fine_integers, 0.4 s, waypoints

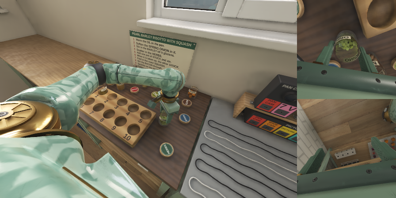R 29 -605 729, 0 -1 -100, -1 100 -1, 110. L 453 197 875, 0 0 -100, 50 87 0, 55. Base. Head 40 45. Camera 154 52 1312, 54 45 -71, 64 -77 0
2861,-60508,72851,-150,31381,-151,11000,45273,19707,87463,8040,30345,65,5521,0,0,0,6991,7869

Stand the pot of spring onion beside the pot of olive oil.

2873,-60510,72845,-151,31383,-149,11000,45180,19851,89822,8039,30353,41,3977,6,-19,-1,6985,7871
